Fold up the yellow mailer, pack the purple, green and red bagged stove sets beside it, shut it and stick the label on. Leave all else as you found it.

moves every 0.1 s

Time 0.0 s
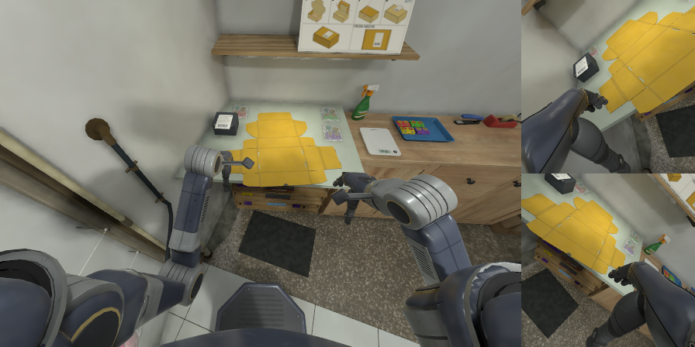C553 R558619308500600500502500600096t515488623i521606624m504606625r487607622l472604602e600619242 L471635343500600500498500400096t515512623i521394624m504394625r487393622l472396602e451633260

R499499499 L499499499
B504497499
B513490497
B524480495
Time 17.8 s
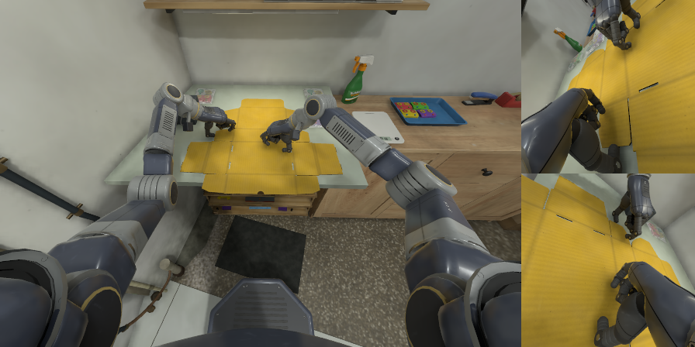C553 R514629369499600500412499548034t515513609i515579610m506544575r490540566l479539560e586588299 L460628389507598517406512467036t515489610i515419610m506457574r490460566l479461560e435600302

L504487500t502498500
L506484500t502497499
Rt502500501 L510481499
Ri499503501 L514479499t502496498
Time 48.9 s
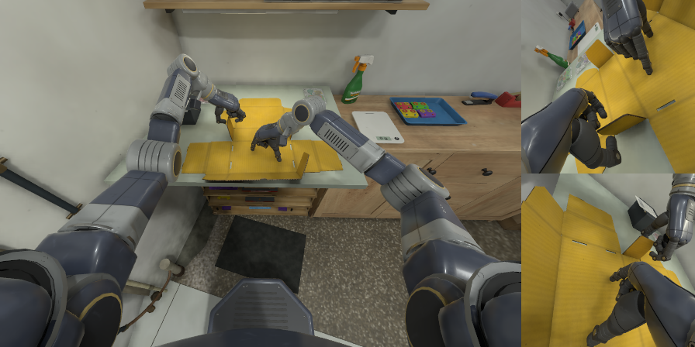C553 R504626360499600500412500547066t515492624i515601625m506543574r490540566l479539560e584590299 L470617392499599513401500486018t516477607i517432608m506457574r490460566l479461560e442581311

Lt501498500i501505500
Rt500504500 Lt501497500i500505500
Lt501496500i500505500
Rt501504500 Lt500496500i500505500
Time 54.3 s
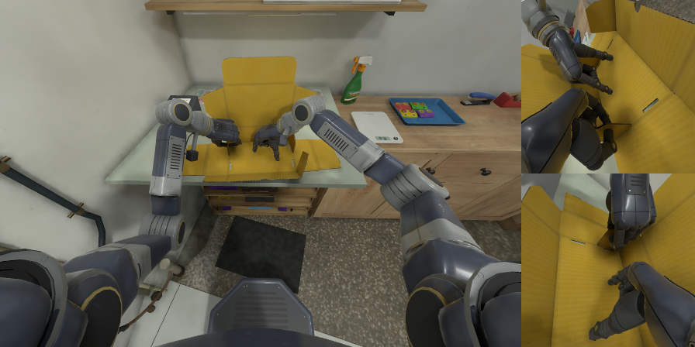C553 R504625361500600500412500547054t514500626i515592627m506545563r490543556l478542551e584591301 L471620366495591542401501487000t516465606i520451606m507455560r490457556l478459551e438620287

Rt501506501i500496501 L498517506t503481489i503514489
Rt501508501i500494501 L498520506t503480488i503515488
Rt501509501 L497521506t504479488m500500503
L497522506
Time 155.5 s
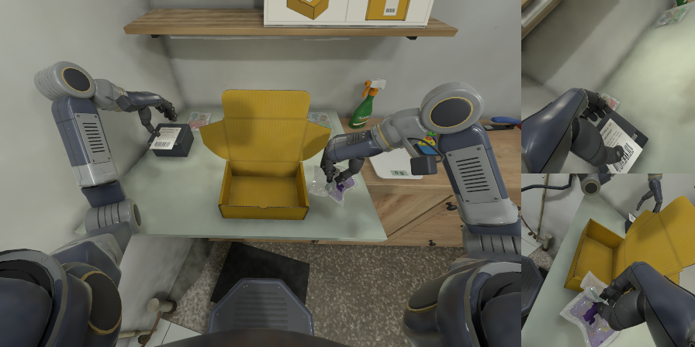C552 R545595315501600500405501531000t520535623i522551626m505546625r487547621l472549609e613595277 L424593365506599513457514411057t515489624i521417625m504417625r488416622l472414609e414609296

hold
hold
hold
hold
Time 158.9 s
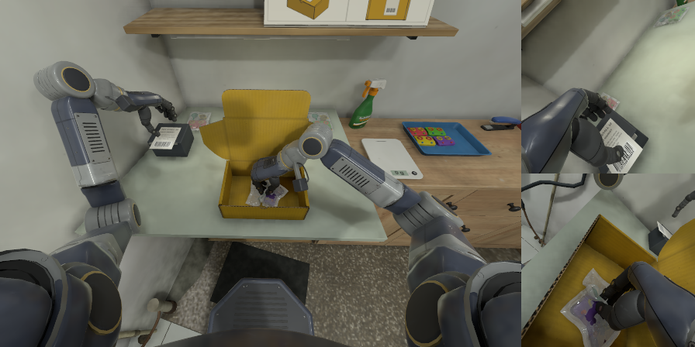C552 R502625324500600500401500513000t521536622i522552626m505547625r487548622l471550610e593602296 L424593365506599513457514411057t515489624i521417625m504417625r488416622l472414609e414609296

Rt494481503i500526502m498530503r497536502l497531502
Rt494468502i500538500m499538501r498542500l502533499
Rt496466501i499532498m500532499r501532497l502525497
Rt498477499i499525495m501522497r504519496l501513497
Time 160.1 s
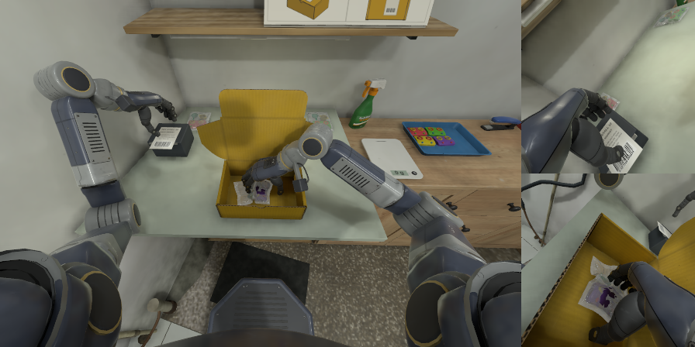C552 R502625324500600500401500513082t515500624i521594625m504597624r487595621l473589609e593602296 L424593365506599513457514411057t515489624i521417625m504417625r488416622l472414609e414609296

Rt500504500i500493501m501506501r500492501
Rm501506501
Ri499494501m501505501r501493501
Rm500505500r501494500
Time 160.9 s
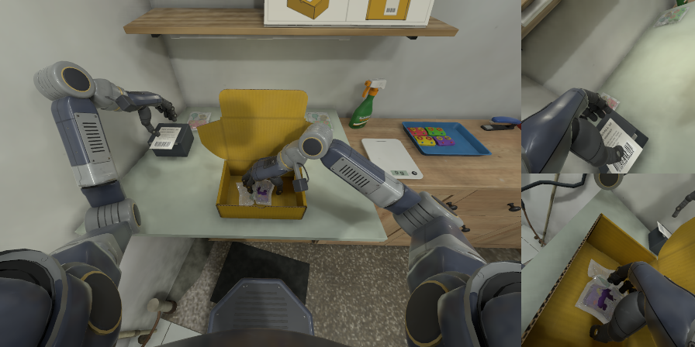C552 R502625324500600500401500513076t515502624i521587626m504599625r488587622l473589609e593602296 L424593365506599513457514411057t515489624i521417625m504417625r488416622l472414609e414609296

R500483502i499501499m500493500r500503500
R500472502i500503499r500504500
R501462502i501504500m500497500r500503500
R502454502r500502500e503469516
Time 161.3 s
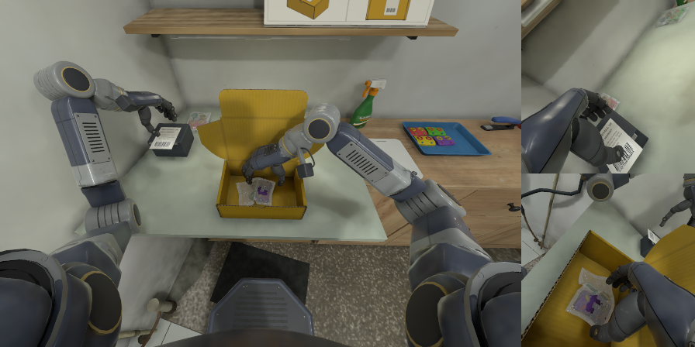C552 R503610324500600501401500513075t515502624i521591626m504592625r488591622l473590609e592597300 L424593365506599513457514411057t515489624i521417625m504417625r488416622l472414609e414609295

R512455500500501500500e510469509
R537467495500503500500e527483488
R558480491499506500500e540496468
R566488491499509500500e542502457
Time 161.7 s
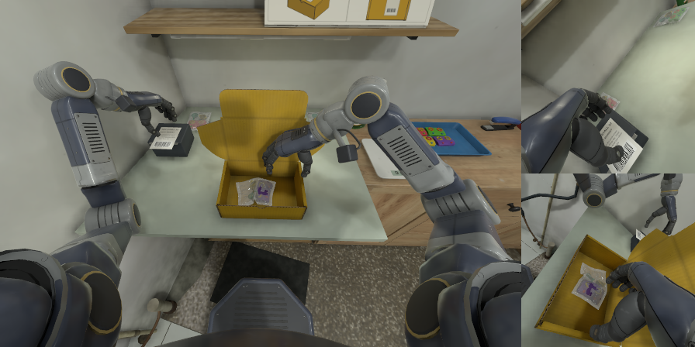C552 R521597321500600501402500519075t515502624i521591626m504591625r488591622l473590609e601590297 L424594365506599513457514411057t515489624i521417625m504417625r488416622l472414609e414609295

R567492494499513500500e539505451
R567497497499517500500e535507445
R566500504500521500500
R562502516500526500500
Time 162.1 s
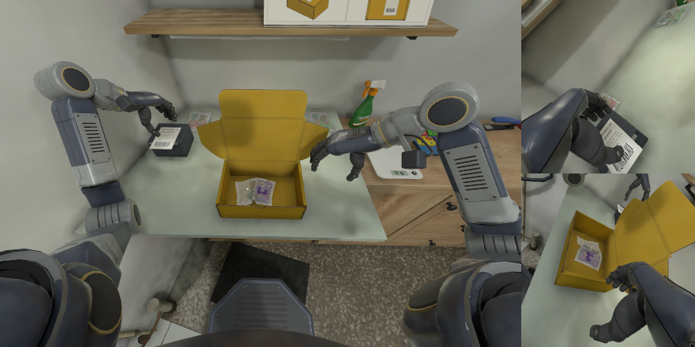C552 R549595321500600501411500546075t515502624i521591626m504591625r488591622l473590609e614594277 L424593365506599513457514411057t515489624i521417625m504417625r488416622l472414609e414609296

R558503529499532500500
R554503540499537500500e512495473
R548504549500537500500e510491484
R537505556500533500500e506489498
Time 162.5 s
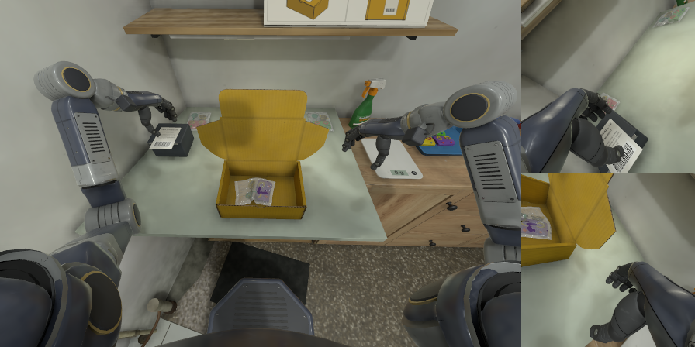C552 R571597338500600499446501584075t515502624i521591626m504591625r488591622l473590609e617593269 L424593365506599513457514411057t515489624i521417625m504417625r488416622l472414609e414609296

R526506562501528500500e501488511
R516507568501523499500e497487521
R508509571501519500500e492486528
R501510571501517500500e488486530
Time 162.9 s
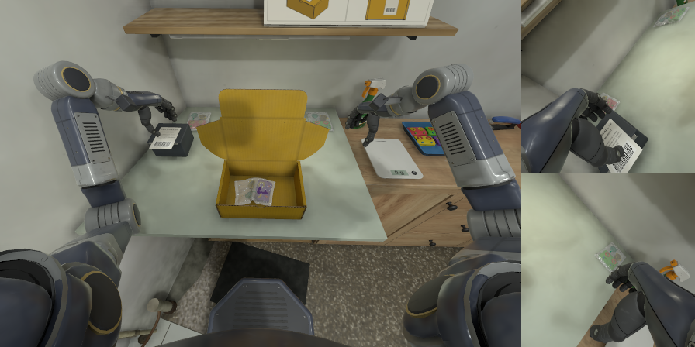C552 R577600366500600499476501597075t515502624i521591626m504591625r488591622l473590609e614587282 L424593365506599513457514411057t515489624i521417625m504417625r488416622l472414609e414609296

R494512570501516500500e483487532
R486514570501515500500e478486534
R481515570501514499500e473485534
R479516571501514499500e466484534
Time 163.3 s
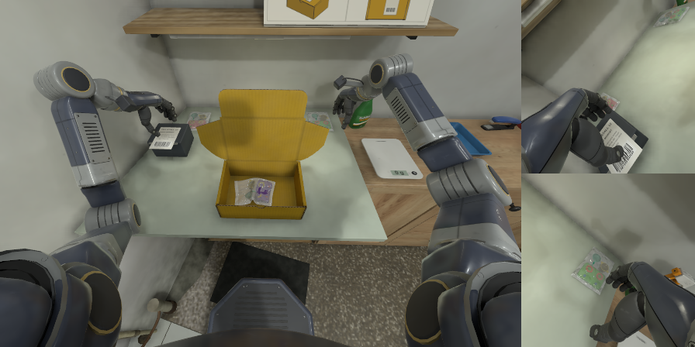C552 R571605394500600498498502600075t515502624i521591626m504591625r488591622l473590609e600580302 L424593365506599513457514411057t515489624i521417625m504417625r488416622l472414609e414609295

R480521567502512500500e465487528
R489536553501510500500
R501543535500509499500
R510531519
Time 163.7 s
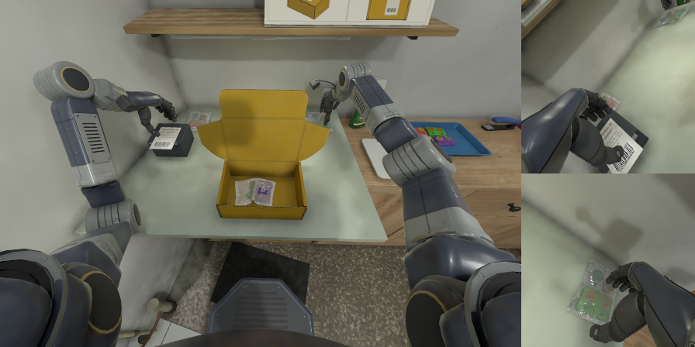C552 R565617410500600500510500600075t515502624i521591626m504591625r488592622l473590609e580577314 L424594364506599513457514411057t515489624i521417625m504417625r488416622l472414609e414609295

R512516511499504500500
hold
R508506507
R510512510499503500500t500506500i500497500m500495500r500495500l499496500
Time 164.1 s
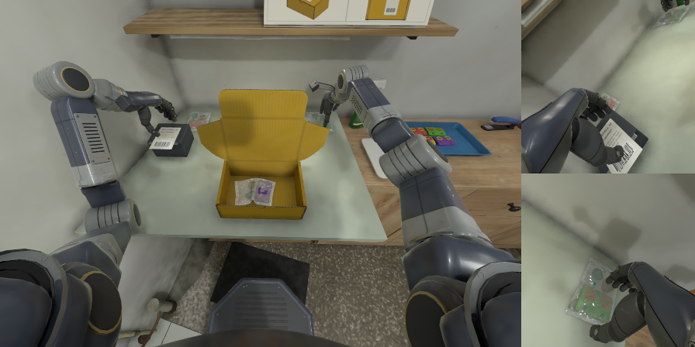C552 R566618411500600500511500599074t515502624i521591626m504591625r488591622l473589609e579578315 L424593364506599513457514411057t515489624i521417625m504417625r488416622l472414609e414609295

R515526520500504500500l499496500
R519536525501504500500t500506500i500497500m500495500r500495500l499498500
R520534521t500506500i500497500m500495500r500495500l499502499
R522529513498505499500t500505500i500496500m500495500r500495500l499503498
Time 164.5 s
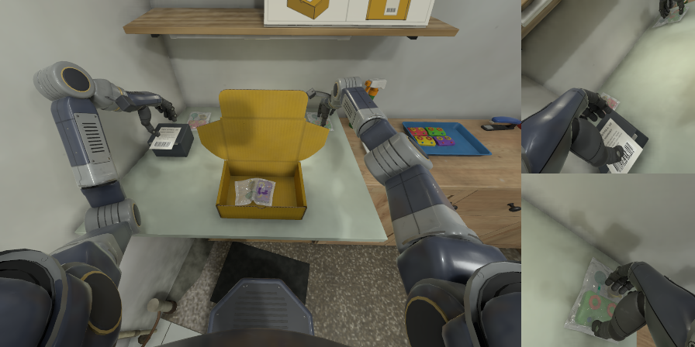C552 R566626417501600504511496599060t515510624i521586626m504583625r488584622l473582611e571578317 L424593364506599513457514411057t515489624i521417625m504417625r488416622l472414609e414609295

R522522509t500505500m500495500r500495500l499503498
R522519508497505500500t500505500i500496499m500495500r500495500l499508498
Rt500505500m500495500r500495500
Ri500495500m500495500r500495500
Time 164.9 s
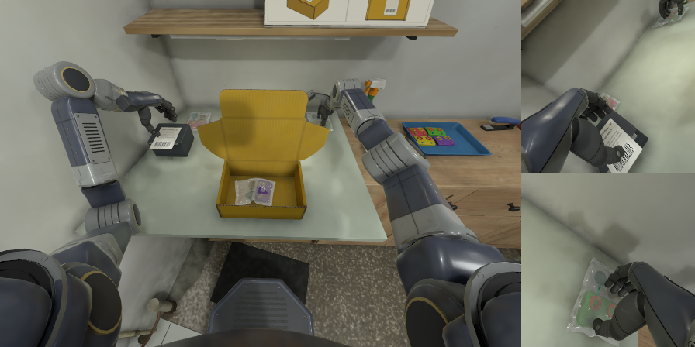C552 R566626417501600505511495599054t514512624i521582625m504578625r488578622l472589609e570578317 L424593365506599513457514411057t515489624i521417625m504417625r488416622l472414609e414609296

Rt501505500i500495500m500495500r500495500
R522519507i500495500m500495500r500495500
Rt501505500i500495500m500495500r500495500
Ri500495500m500495500r500495500
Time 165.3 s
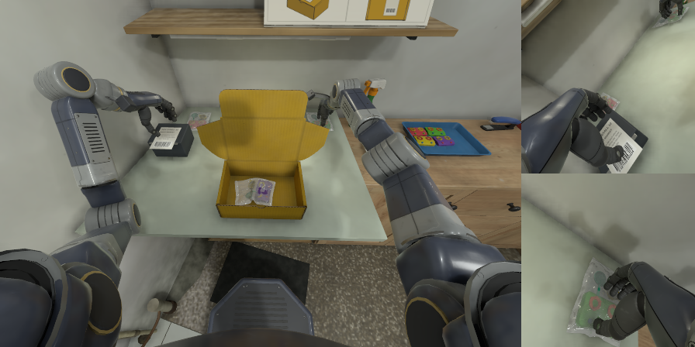C552 R566626417501600505511495599047t514513624i521576625m504572625r488573622l472590609e570578317 L424593365506599513457514411057t515489624i521417625m504417625r488416622l472414609e414609296

Rt501505500i500496500m500495500r500495500
Rt501501500i500496500m500495500r500494500
Ri500496500m500495500r500494500
Ri500496500m500494499r500494500
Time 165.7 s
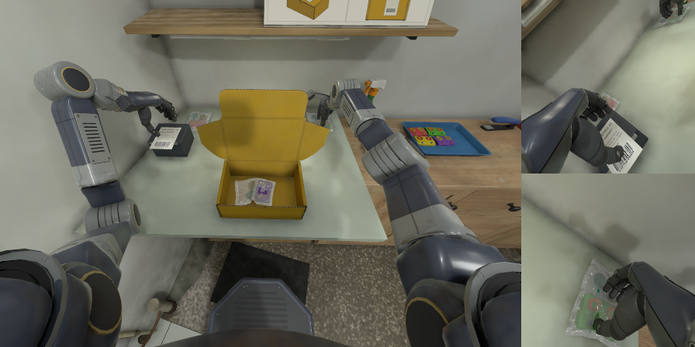C552 R566626417501600505510495599042t513512624i521571625m504567626r488566622l472590609e570578317 L424593365506599513457514411057t515489624i521417625m504417625r488416622l472414609e414609295

Ri500496500m500494499r500494499
Ri500496500m500494499r500494499
Ri500496500m500495500r500494500
Ri500496500m500495500r500495500
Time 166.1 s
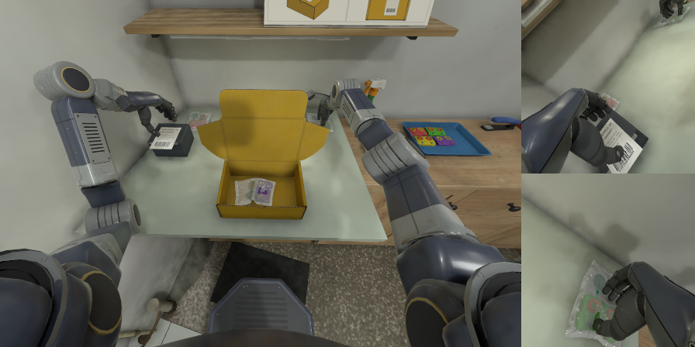C552 R566626418501600505511495599038t513512624i521566625m504562626r488560622l472590609e570578317 L424593365506599513457514411057t515489624i521417625m504417625r488416622l472414609e414609295

Ri500496500m500494499r500495500
R523519506i500495500m500494499r500494500
Ri500495500m500494499r500494500
Ri500495500m500494499r500494499
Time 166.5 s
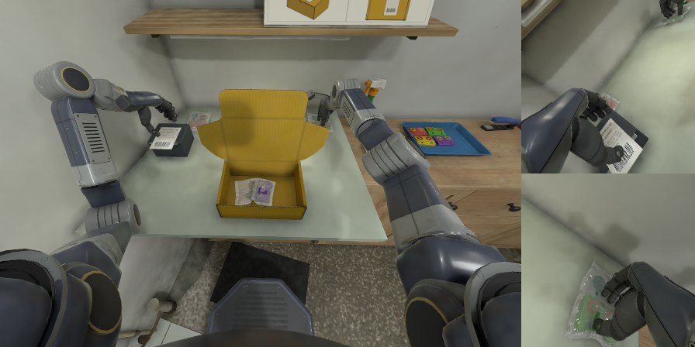C552 R566626417501600505511495599032t514512624i521561625m504557626r488554622l472590609e570578317 L424593365506599513457514411057t515489624i521417625m504417625r488416622l472414609e414609295

Ri500495500m500494500r500493499
Ri500495500m500494500
Ri500494500m500493499r500496500
Ri500494500m500498499
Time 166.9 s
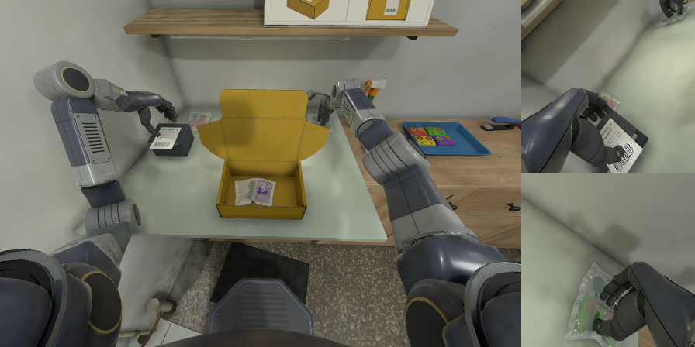C552 R566626418501600505511495599028t514512624i521555626m504553627r487548622l472590609e570578317 L424593365506599513457514411057t515489624i521417625m504417625r488416622l472414609e414609295

Ri500493499
Ri500493499
Rt501509500i500496499m500497499
Rt502523497i499491496m500493497
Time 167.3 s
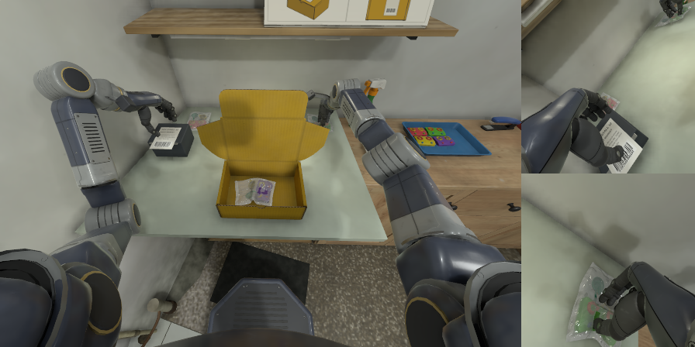C552 R566626417501600505511495599022t514515624i521550625m504553626r488547622l472590609e570578317 L424593365506599513457515411057t515489624i521417625m504417625r488416622l472414609e414609295

Rt503536492i499485493m501489495l501499500
R522518507t504538488i498482491m501488494
Rt503530489i500483492m501489495l500498500
Rm501489496l500498501
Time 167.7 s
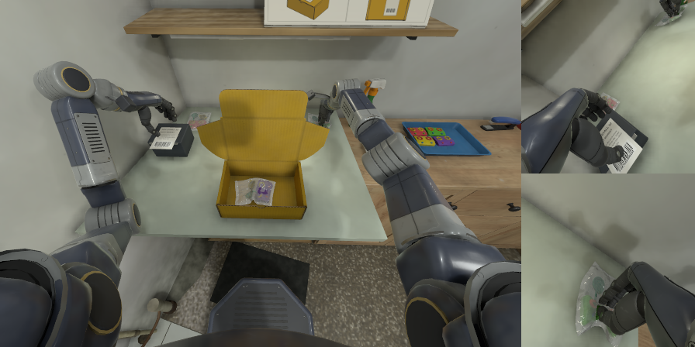C552 R566626417501600505511495599000t515531622i520545624m503547624r488547622l472588609e570578317 L424593365506599513457515411057t515489624i521417625m504417625r488416622l472414609e414609296

R522518507t503527489i498483491l500498501
Rt503529488
Rt503530488m501491495l500501500
hold
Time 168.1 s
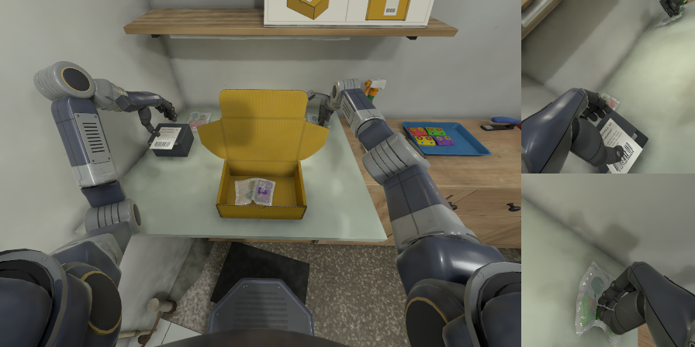C552 R566626417501600505511495599000t515530623i521545624m504546625r488547622l472588610e570578317 L424593365506599513457514411057t515489624i521417625m504417625r488416622l472414609e414609296

hold
Rt503531487
hold
R521514507
R521507507
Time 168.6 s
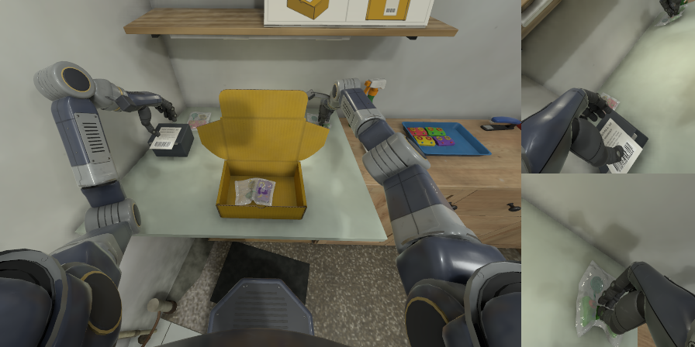C552 R566626417501600505511495599000t515531623i521545624m505547625r488547622l472588610e570578317 L424593365506599513457514411057t515489624i521417625m504417625r488416622l472414609e414609295

R521497505
R521487499497503501500
R519482493498502501500e550502482
R515479489499501501500
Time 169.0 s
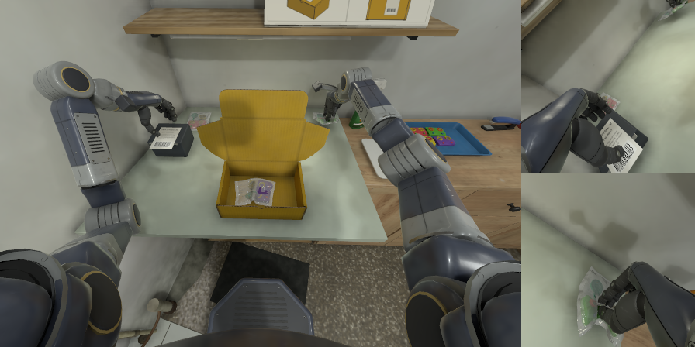C552 R570617413501600504512496599000t514533622i521546624m505548626r488547622l472588610e578577315 L424593364506599513457514411057t515489624i521417625m504417625r488416622l472414609e414609295

R505480479499497500500
R502489462499494500500
R501496451499493500500t505528488e559522454
R503499447498493501500e551519453
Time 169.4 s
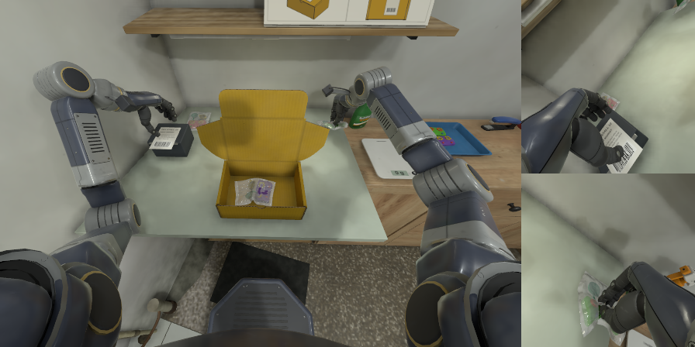C552 R571612394501600504505496600000t513534622i522547625m505549627r487547622l472588610e596583304 L424593364506599513457514411057t515489624i521417625m504417625r488416622l472414609e414609295

R502498448498493501500e542518453
R502498448498493500500e536516453
R502499448498492500500e531515453
R502499449498492501500e527514452
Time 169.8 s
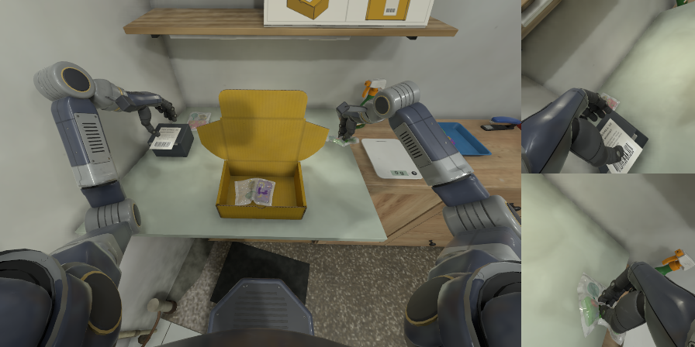C552 R573611371501600502494498600000t513534622i522547625m505550627r487547622l472588610e608591288 L424593365506599513457514411057t515489624i521417625m504417625r488416622l472414609e414609295

R502499449498493501500e523513452
R502498448498493500500e520512451
R502498448498492500500e516512450
R501497448498491501500e512511449
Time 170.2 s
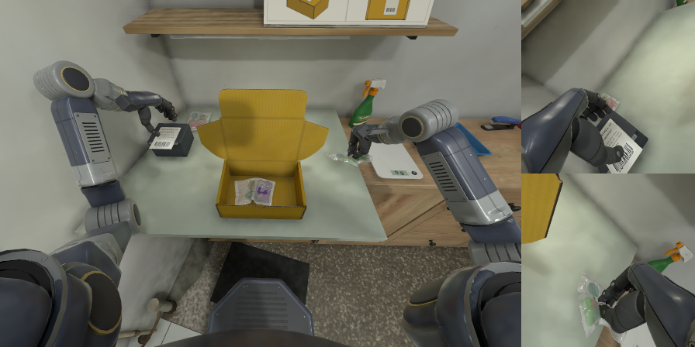C552 R574609347501600501484499599000t513535622i522547625m504550627r487547622l472588610e615596271 L424593365506599513457514411057t515489624i521417625m504417625r488416622l472414609e414609296

R496492450498485501500e510507452
R488485454499475500500m501486492e509502460
R483481456499468500500e508498469
R482479456499466500500e507496474
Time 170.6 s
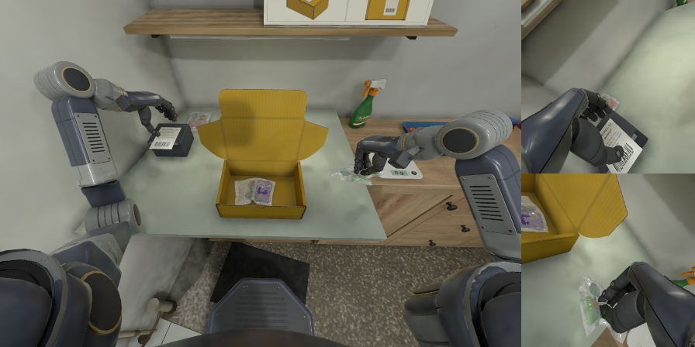C552 R569602326501600500449500586000t512535622i522547625m502550627r487547622l472588610e618598259 L424593365506599513457514411057t515489624i521417625m504417625r488416622l472414609e414609296

R473481465499465500500e506493489
R459486481499464501500e503490511
R449490492499463501500e499488529
R447490496499463501500e495486538
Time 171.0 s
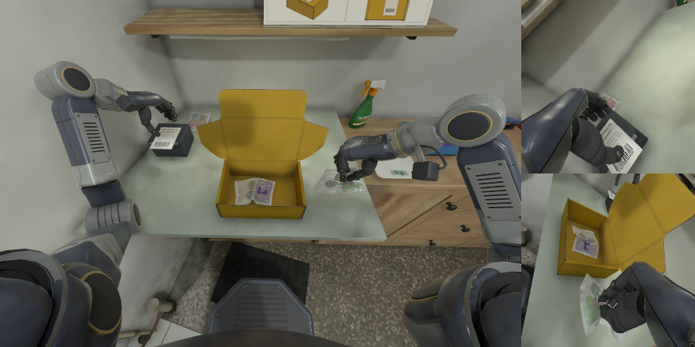C552 R551597317501600500412501548000t511536621i522548625m501550627r487547622l472588610e618594267 L424593365506599513457514411057t515489624i521417625m504417625r488416622l472414609e414609296

R459492498500471501500e495488529
R480496500500486501500
Rm504486492
hold
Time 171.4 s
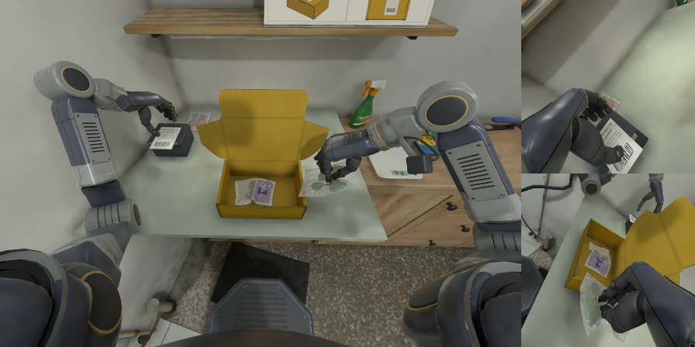C552 R543595315501600500405501530000t510536621i522548625m502551628r487547622l472588610e615591277 L424593365506599513457514411057t515489624i521417625m504417625r488416622l472414609e414609296

hold
hold
hold
hold
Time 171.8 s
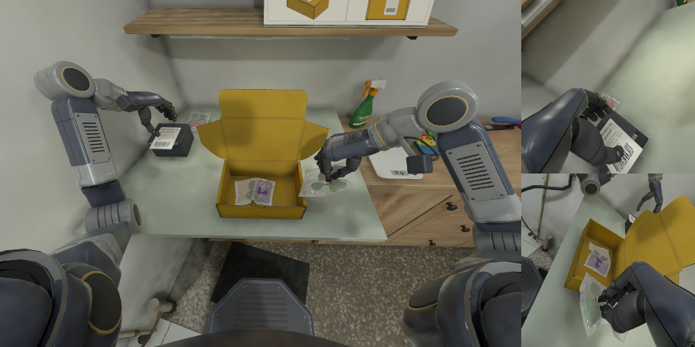C552 R543595316501600500405501531000t510536621i522547625m502552628r487547622l472588610e615591277 L424593365506599513457514411057t515489624i521417625m504417625r488416622l472414609e414609296

R479500506500497501500
R458499511500493501500
R449499513500492500500
R450500513500492500500e481483535
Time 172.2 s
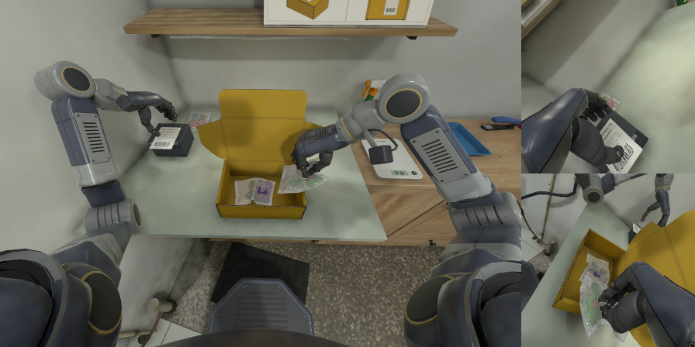C552 R526595319501600500402501521000t509536621i522547625m502552628r487547622l472588610e609588289 L424593365506599513457514411057t515489624i521417625m504417625r488416622l472414609e414609296

R454505511500493501500e480488529
R459511509500494501500e481493523
R465519509500496501500e483499516
R471524509500497501500e487505509
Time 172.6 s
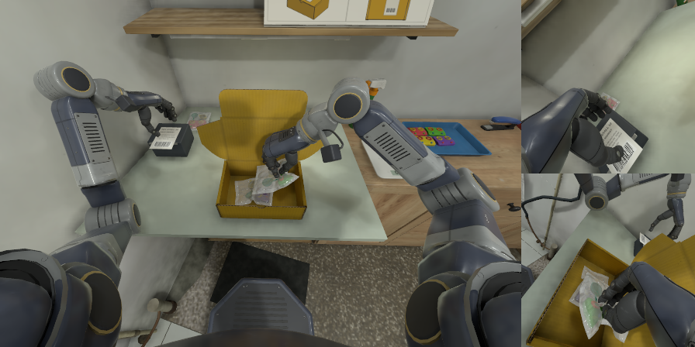C552 R509601322501600500401501513000t509536621i522547625m502552628r487547622l472588610e599586301 L424593365506599513457514411057t515489624i521417625m504417625r488416622l472414609e414609296

R482528506e495510500
R494530503
R500530502
R501530502t509524490
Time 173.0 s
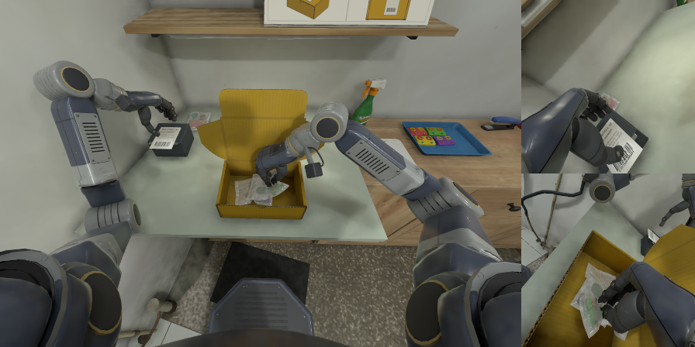C552 R506613323500600500401501513000t509537621i522547624m502552628r487548622l472588610e596593299 L424593365506599513457514411057t515489624i521417625m504417625r488416622l472414609e414609296

R501531502
R500529502
R500518502
hold
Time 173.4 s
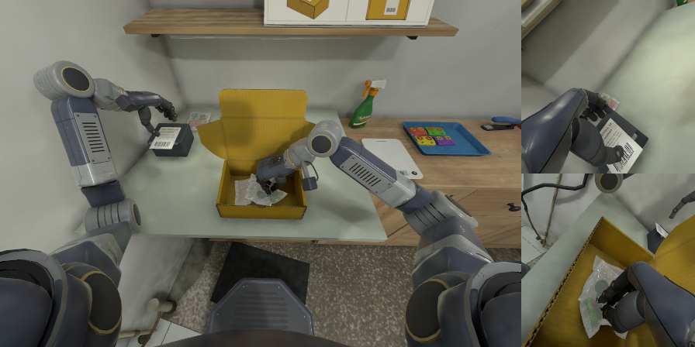C552 R506622323500600500401500513000t509537621i522546624m502552628r487548622l472588610e597599295 L424593365506599513457514411057t515489624i521417625m504417625r488416622l472414609e414609296

hold
hold
hold
hold
R501502502
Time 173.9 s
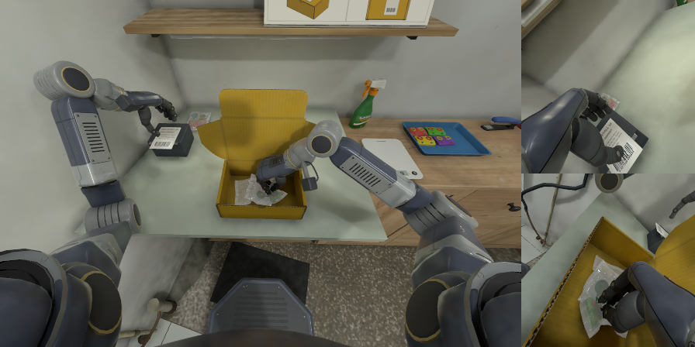C552 R506622323500600500401500513000t509537621i522546624m502552628r487548622l472588610e597599295 L424593365506599513457514411057t515489624i521417625m504417625r488416622l472414609e414609296

hold
hold
R500502502
hold
R500502502
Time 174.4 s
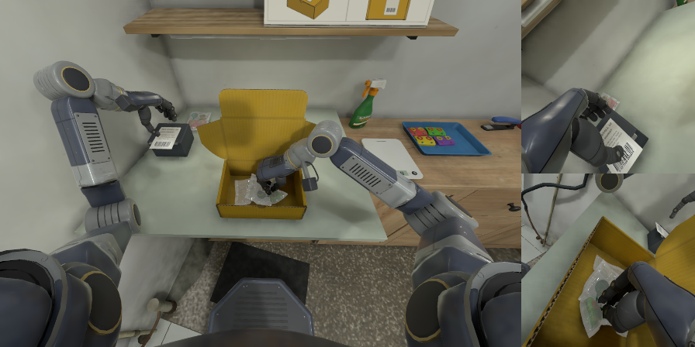C552 R506622323500600500401500513000t509537621i522546624m502552628r487548622l472588610e597600295 L424593365506599513457514411057t515489624i521417625m504417625r488416622l472414609e414609296

Rt509522492i497484492m503486492r500500499 Lt500506500i500494500m500495500r500495500l500495499
Rt507509498i499499499m502500497r499511502l501498500 Lt500509500i500492500m500492500r500492500l500493499
Rt506488503i500520503m500517499r497525502l501496500 Li500493500
Rt505476503i500530501m499523499r500528500l501496500
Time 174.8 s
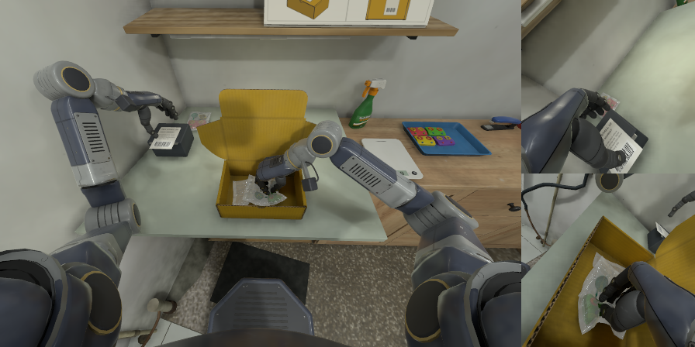C552 R506622323500600500401500513012t514533623i521557626m504562627r486565624l473582611e597600294 L424593365506599513457514411073t514497624i521409625m504410625r488409622l472407608e414609296

Rt503474503i499533500m500525499r499520498l500500499
Rt501485501i499522497m500513498r501509498l500502499
Rt500495500i499513497r501505499l499503498
Rl499503498
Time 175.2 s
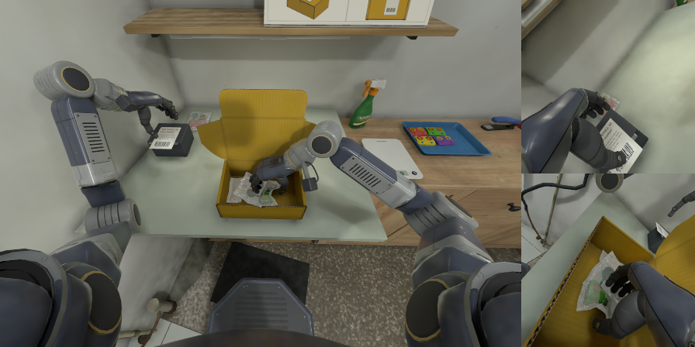C552 R506622323500600500401500513055t515513624i520585624m504580625r487580622l473580611e597600295 L424593365506599513457514411074t514498624i521409625m504409625r488408622l472407608e414609296

Rl499503498
Rt500501500i500501500l499503498
Ri500499501l499504498
Ri500497501l499504498
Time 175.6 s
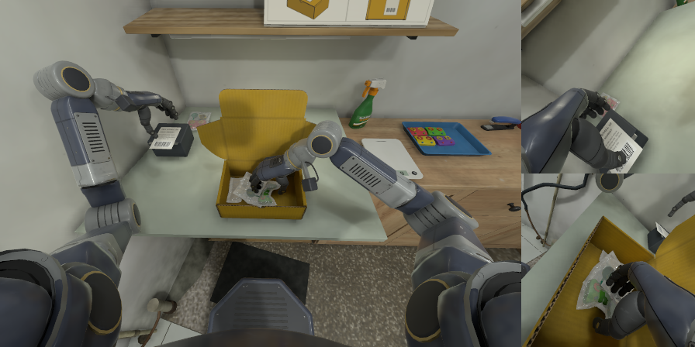C552 R506622323500600500401500513055t515513624i520586624m504580625r487581622l473580612e597600295 L424593365506599513457514411074t514498624i521409625m504409625r488408622l472407608e414609296

Ri501497501l499504498
Ri501497501l499503498
R500500502i500497501l499503498 L501502507499499500500
R500494502l499503498e506491500 L503505522498494500500
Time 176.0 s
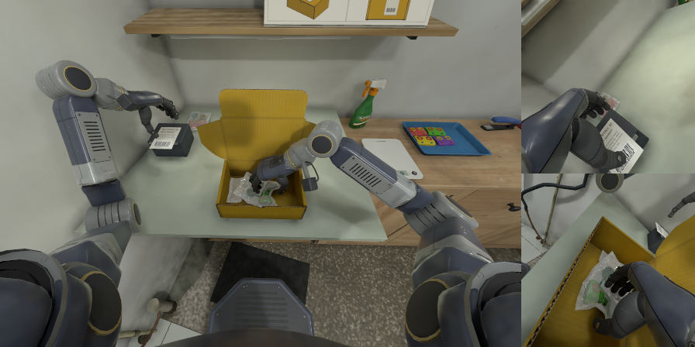C552 R506622323500600500401500513053t515514624i521581625m504580625r487581622l473580612e597600295 L424594366506599512458514410074t514498624i521409625m504409625r488408622l472407608e414609296

R500485502i500498500l499504498e506486504 L505508536497490500500
R500474502l499504498e505482508 L506508542497488501500
R502466502l499504498e504478510 L506508542497487501500
R508459501l499503498e507474509 L506508542497487501500
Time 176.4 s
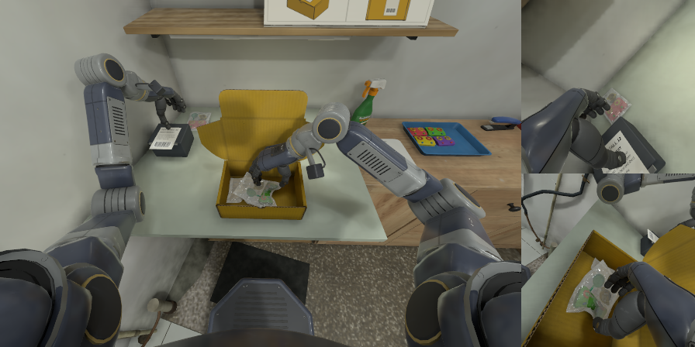C552 R507609322500600500401500513052t515514624i521580625m504580625r487581622l473580612e597593298 L426597382503600507475508403074t514498624i521409625m504409625r488408622l472407608e417603302

R519458499500502500500l499503498e514474501 L505508542498488501500
R539466496500505500500l499503498e527483483 L506508543498488501500
R556477494500508500500l499504498e537492465 L506508544497488500500
R564487492499513500500l499504498e541500451 L507508545497488500500
